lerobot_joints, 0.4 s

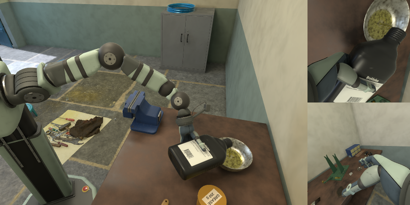R joints 142 47 77 128 48 14 43, 476 -34 384, 29 85 -45, 94 -33 -1, 81, tips 13 -10 103, 18 89 104, 3 90 105, -11 90 102. L joints 155 66 -49 64 -33 -34 125, 419 700 97, 97 -3 -22, 22 1 98, 53, tips 15 8 104, 19 -57 107, 3 -58 104, -12 -57 103. Torso joints 748. Camera 755 417 644, -75 27 -60, 35 93 -2
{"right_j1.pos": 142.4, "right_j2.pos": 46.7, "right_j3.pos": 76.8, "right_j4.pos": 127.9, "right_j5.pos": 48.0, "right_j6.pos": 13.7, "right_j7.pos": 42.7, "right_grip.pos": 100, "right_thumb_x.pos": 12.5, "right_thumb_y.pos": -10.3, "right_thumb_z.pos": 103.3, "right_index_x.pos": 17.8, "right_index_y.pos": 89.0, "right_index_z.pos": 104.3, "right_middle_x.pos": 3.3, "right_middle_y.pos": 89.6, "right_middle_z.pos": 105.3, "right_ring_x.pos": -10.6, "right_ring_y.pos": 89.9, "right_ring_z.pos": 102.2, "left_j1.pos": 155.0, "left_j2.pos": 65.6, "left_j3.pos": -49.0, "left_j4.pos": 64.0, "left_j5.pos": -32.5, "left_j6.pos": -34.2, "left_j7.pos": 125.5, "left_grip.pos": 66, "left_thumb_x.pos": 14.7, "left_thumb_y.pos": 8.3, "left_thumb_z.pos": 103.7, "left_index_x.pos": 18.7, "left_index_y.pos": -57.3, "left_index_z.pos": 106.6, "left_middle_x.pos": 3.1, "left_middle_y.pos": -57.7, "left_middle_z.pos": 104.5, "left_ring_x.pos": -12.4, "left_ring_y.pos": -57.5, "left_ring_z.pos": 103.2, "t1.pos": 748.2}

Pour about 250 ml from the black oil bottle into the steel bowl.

{"right_j1.pos": 142.4, "right_j2.pos": 46.8, "right_j3.pos": 76.8, "right_j4.pos": 128.0, "right_j5.pos": 48.0, "right_j6.pos": 13.7, "right_j7.pos": 42.7, "right_grip.pos": 100, "right_thumb_x.pos": 12.5, "right_thumb_y.pos": -10.3, "right_thumb_z.pos": 103.3, "right_index_x.pos": 17.8, "right_index_y.pos": 89.0, "right_index_z.pos": 104.3, "right_middle_x.pos": 3.3, "right_middle_y.pos": 89.6, "right_middle_z.pos": 105.3, "right_ring_x.pos": -10.6, "right_ring_y.pos": 89.9, "right_ring_z.pos": 102.2, "left_j1.pos": 155.2, "left_j2.pos": 66.0, "left_j3.pos": -48.5, "left_j4.pos": 63.1, "left_j5.pos": -32.4, "left_j6.pos": -35.7, "left_j7.pos": 126.1, "left_grip.pos": 48, "left_thumb_x.pos": 13.2, "left_thumb_y.pos": -5.7, "left_thumb_z.pos": 106.7, "left_index_x.pos": 17.3, "left_index_y.pos": -42.1, "left_index_z.pos": 102.2, "left_middle_x.pos": 3.8, "left_middle_y.pos": -43.9, "left_middle_z.pos": 97.9, "left_ring_x.pos": -10.2, "left_ring_y.pos": -43.9, "left_ring_z.pos": 98.1, "t1.pos": 748.4}
